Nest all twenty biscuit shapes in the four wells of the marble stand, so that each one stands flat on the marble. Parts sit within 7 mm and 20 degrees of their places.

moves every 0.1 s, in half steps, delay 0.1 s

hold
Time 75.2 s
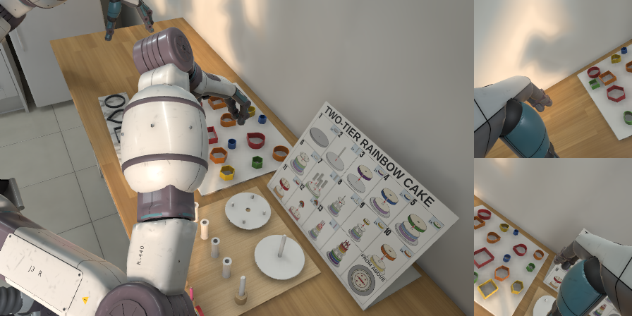C544 R494644428500600500584500554119t521486652i530630654m506630655e474642311 L419652554500600500416500446119t522514652i530370654m506370654e304655580

hold
Li501500500m501500500
Li503500500m502500500
Li503500500m503500500
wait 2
Li501500500
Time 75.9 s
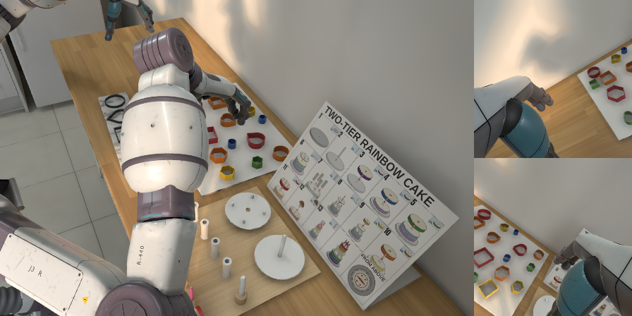C544 R494644428500600500584500554119t521486652i530630654m506630655e474642311 L419652554500600500416500446119t522514652i533371654m509370654e304655580

hold
Li500501501
R505500477 Lt500497501i500506501m500504500
R512500440 L500498500t500493501i500510501m500507500
R519500406 Lt500490501i500511500m500510500
R524498383 Lt500489500m500511500
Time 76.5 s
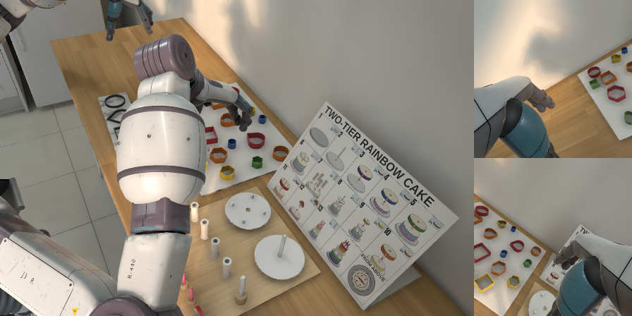C544 R496645420500600500584500554119t521486652i530630654m506630655e471643306 L419652554500600500416500446110t522509653i533380656m509375654e305655580

R526500369 Lt500490500i500505499m500511500
R529500360 Lt500490500i500507500m500511500
R530500356 Lt500490500i500510500m500511500
R530498353 Lt500489500i500511500m500511500
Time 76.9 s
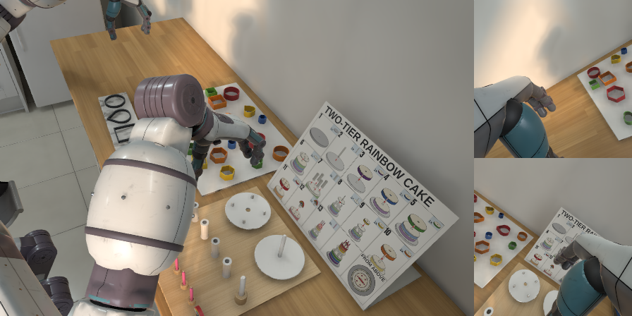C544 R502644391500600500584500554119t521486652i530630654m506630655e453647284 L419652554500600500416500446086t522496653i533389655m509389654e305655580

R530500359 Lt500488500i500511500m500511500
R528500367e416508444 Lt500489500i500511500m500511500
R526500384e432512459 Lt500490500i500511500m500511500
R522500403e448512471 Lt500491500i500506500m500505500
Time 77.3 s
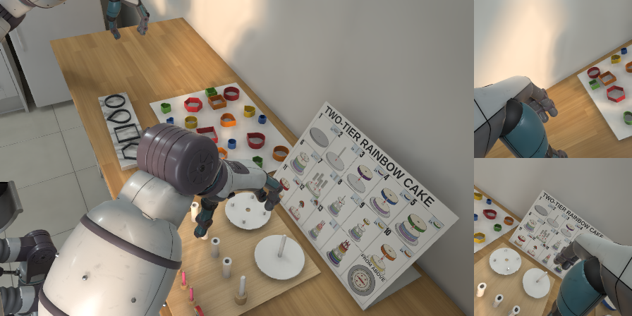C544 R508644360500600500584500554119t521486652i530630654m506630655e432649268 L419652554500600500416500446058t522482653i533403655m509403655e304654580

R513500436e468504484 Lt500493500i500505500m500505500
R506500473 Lt500498500i500504500m500504500
Lt500497500
Li500502500
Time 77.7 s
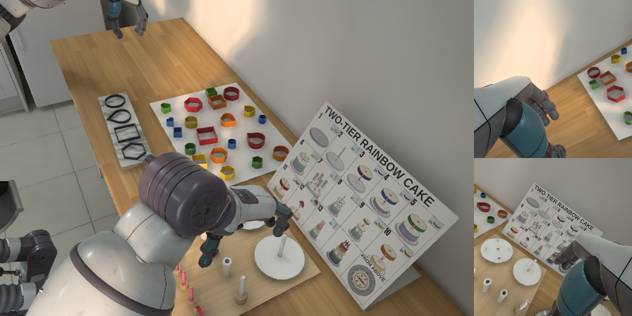C544 R510644349500600500584500554119t521486652i530630654m506630655e424651263 L419652554500600500416500446044t522475653i533410655m509410654e305655580

Lt500491499i500505499m500504499
Lt499500500i501500500m501500500
Lt500501500i500499500m500499500 B498500500
B489500500
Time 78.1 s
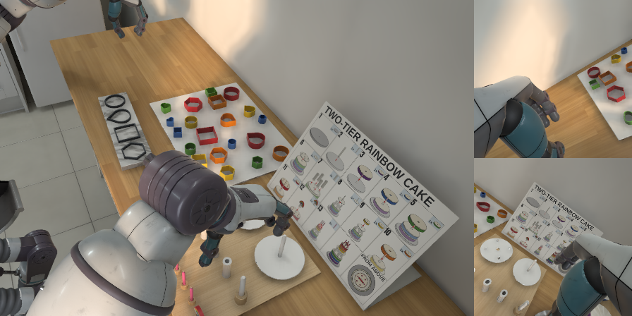C544 R510644349500600500584500554119t521486652i530630654m506630655e424651263 L419652554500600500416500446038t521471653i534413654m509412654e305655580

Li500499500 B475500500
Lt500501500 B463500500
B462500500
B473500500
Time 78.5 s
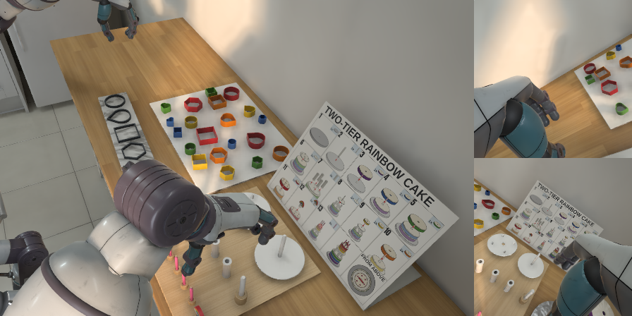C544 R501645343499600500584501554119t521486652i530630654m506630655e416650259 L409652548500600500416500446041t521473653i534411655m509411654e297655575

B489500500
hold
hold
hold
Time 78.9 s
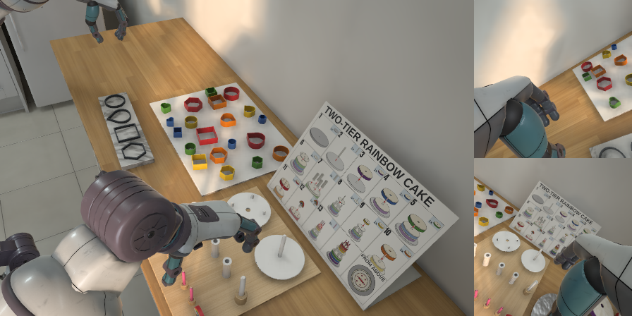C544 R497645340500600500584500554119t521486652i530630654m506630655e410651254 L405652545500600500416500446042t521473653i534411655m509411654e290655571

hold
hold
hold
hold
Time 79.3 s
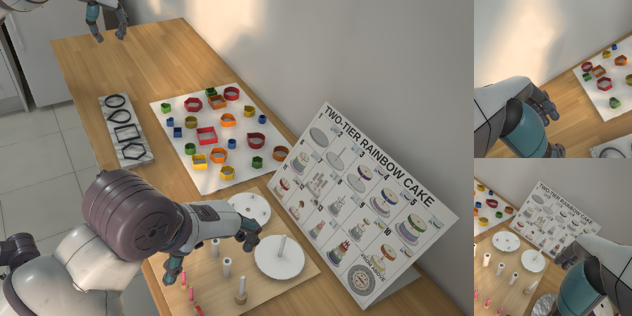C544 R496644340500600500584500554119t521486652i530630654m506630655e410650255 L405652545500600501416500446042t521473653i534411655m509411654e291655571

hold
hold
hold
L504500498500502500500
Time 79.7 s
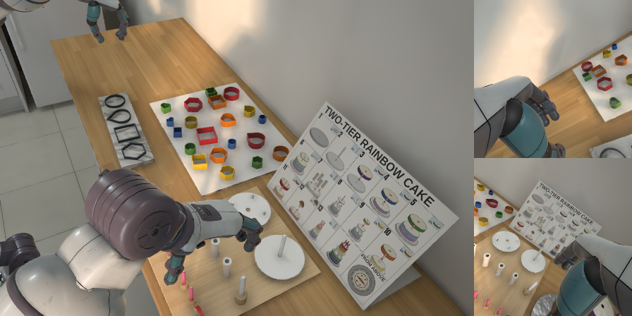C544 R497644340500600500584500554119t521486652i530630654m506630655e410651255 L405652545500600500416500446042t521473653i534411655m509411654e291655571

L514504497499504501500
L524506492497508503500
L532508489497514503500e530498500
L542508484494518503500e535494500
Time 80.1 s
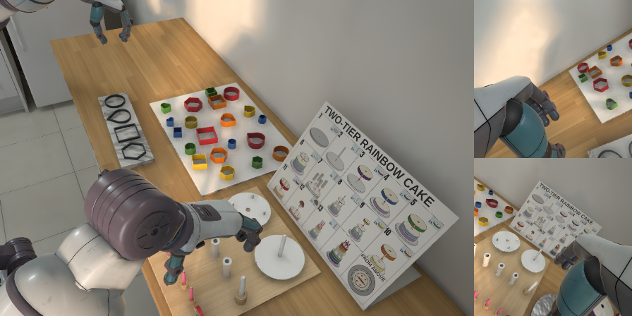C544 R497644340500600500584500554119t521486652i530630654m506630655e410651255 L409653544499600499413498450042t521473653i534411655m509411654e294655571

L553510478494520503500e543496501
L563512474494524503500e555496499
L571514468493528504500e565496498
L577516465493530504500e573496495
